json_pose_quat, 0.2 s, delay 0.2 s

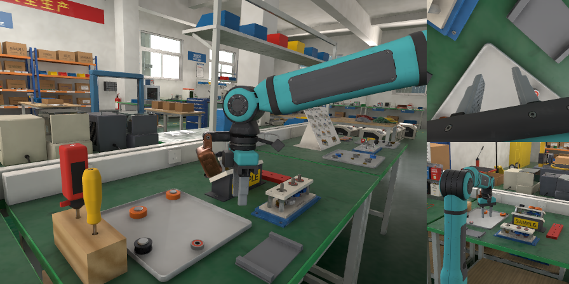R 650 -64 93, 0 -1 -100, -51 86 0, 44. Camera 500 513 340, 36 -91 -19, -93 -37 4
{"arm": {"position": [0.650, -0.064, 0.093], "rotation": [0.002, 0.266, -0.964, 0.003], "gripper": 0.044}}

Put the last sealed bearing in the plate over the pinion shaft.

{"arm": {"position": [0.696, 0.026, 0.065], "rotation": [0.001, 0.126, -0.992, -0.001]}}
